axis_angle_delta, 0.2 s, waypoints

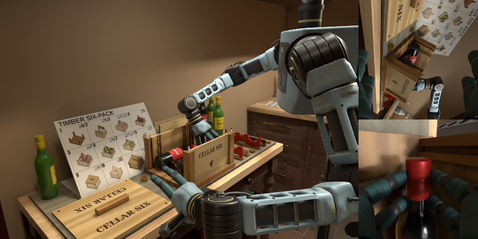R 359 -164 97, -51 10 -86, -76 41 50, 20, tips 18 -18 129, 19 18 130, -19 17 131, -19 -19 131. L 391 332 171, 61 -73 -32, 49 3 87, 112, tips 19 66 131, 19 -66 131, -19 -66 131, -19 66 131. Base. Camera 222 889 533, 25 -93 -27, -97 -25 -3

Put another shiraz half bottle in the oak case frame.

right position: -0.2 0.2 -2.2; rotation: 0.73 -0.69 0.02 1.4; gripper: 0.5; thumb: 0.0 2.2 -1.0; index: 0.0 -3.6 -2.1; middle: 0.0 -3.7 -2.4; ring: 0.0 3.7 -2.4
left position: 0.0 0.0 0.0; rotation: 0.00 -0.99 -0.12 0.1
